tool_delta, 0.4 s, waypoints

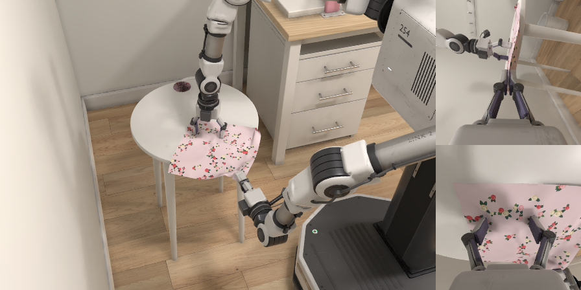R -29 1035 1127, 0 100 0, 97 0 -22, 80. L 71 1028 923, -36 1 93, 13 99 4, 2. Camera 1662, 0 70 72, 100 0 0

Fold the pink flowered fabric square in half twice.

R500500503500500500499 L500500500500500500516
